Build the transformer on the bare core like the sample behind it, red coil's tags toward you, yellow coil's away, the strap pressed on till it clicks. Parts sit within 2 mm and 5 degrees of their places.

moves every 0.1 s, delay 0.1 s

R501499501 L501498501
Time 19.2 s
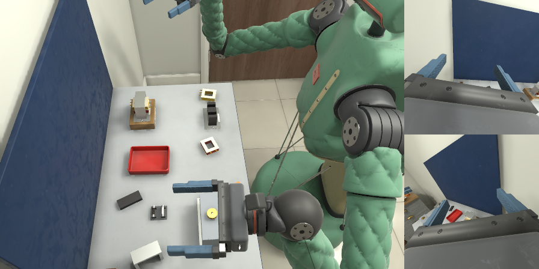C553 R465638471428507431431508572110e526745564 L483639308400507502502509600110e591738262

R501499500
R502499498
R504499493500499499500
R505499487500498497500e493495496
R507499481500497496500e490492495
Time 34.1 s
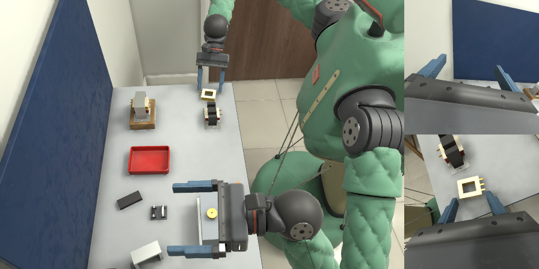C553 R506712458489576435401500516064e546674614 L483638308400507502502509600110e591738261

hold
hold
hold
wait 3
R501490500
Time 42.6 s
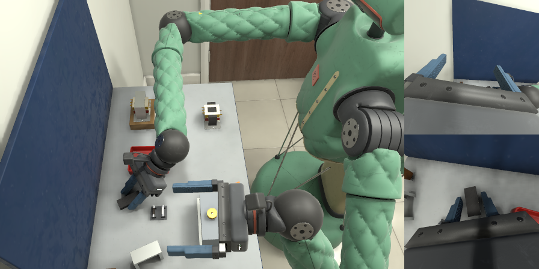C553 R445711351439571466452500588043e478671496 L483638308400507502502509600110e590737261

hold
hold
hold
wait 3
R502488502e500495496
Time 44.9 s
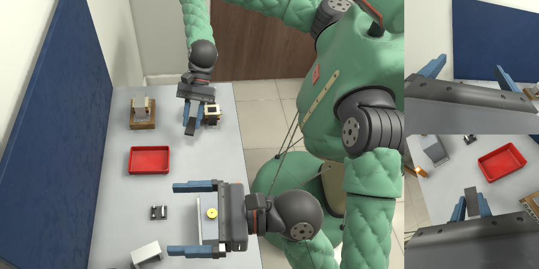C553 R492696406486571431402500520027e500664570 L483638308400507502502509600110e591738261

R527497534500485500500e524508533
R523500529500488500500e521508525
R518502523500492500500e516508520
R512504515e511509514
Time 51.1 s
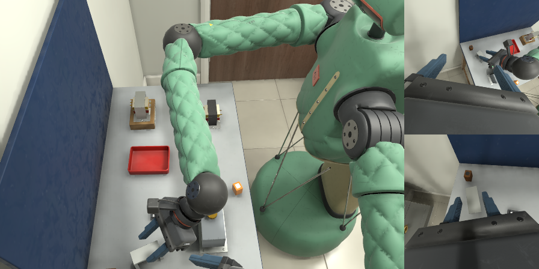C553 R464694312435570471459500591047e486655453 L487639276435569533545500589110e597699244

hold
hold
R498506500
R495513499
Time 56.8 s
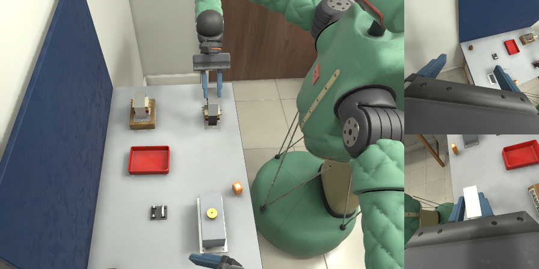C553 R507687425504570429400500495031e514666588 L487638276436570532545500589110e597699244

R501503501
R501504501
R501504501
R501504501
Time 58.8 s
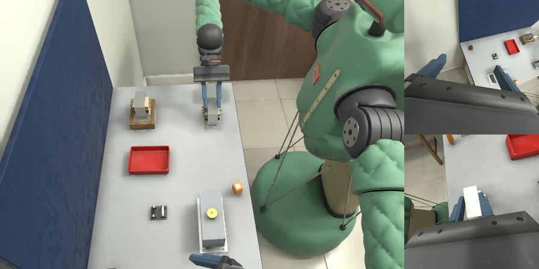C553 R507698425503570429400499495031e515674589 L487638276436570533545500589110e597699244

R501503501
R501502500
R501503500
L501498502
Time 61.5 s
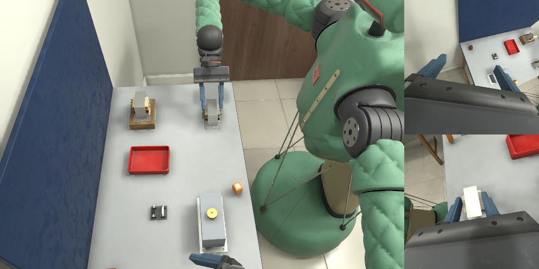C553 R507699425503570429400500495045e515675589 L487638276436570533545500589110e597699244

R501484506
R500474512
R500466519
R500462524500500500522
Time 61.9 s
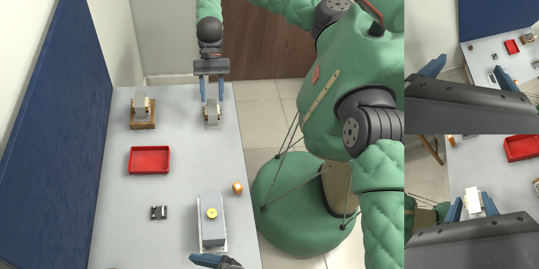C553 R507691428503570429400500495045e516672591 L487638276436570533545500589110e597699244

R500463526e516484516
R499466526500500500540e518485515
R499471522500500500522
R500477518500500500525
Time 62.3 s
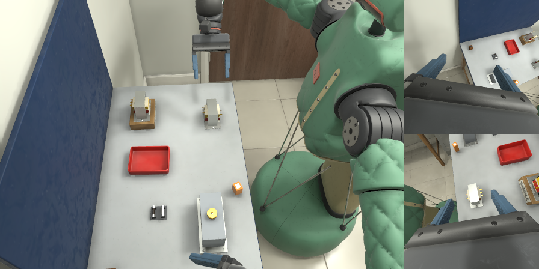C553 R506677439503570429400500495088e525665598 L487638276436570532545500589110e597699245

R500481514
R500488509
hold
hold
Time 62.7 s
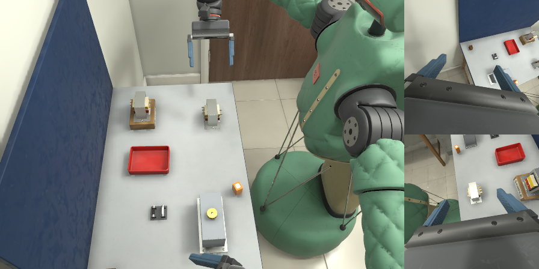C553 R506670444503570429400500495110e529662602 L487638276436570532545500589110e597699244

R501499501
hold
hold
hold
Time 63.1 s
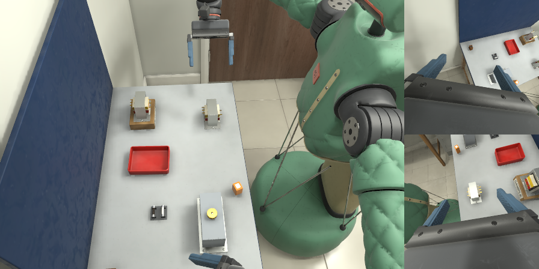C553 R506670444503570429400500495110e529662602 L487638276436570533545500589110e597699244

hold
hold
hold
hold
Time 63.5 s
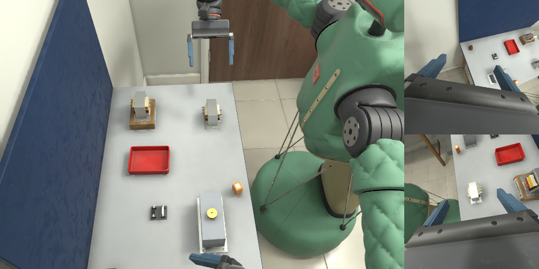C553 R506670444503570429400500495110e529662602 L487638276436570533545500589110e597699244

done
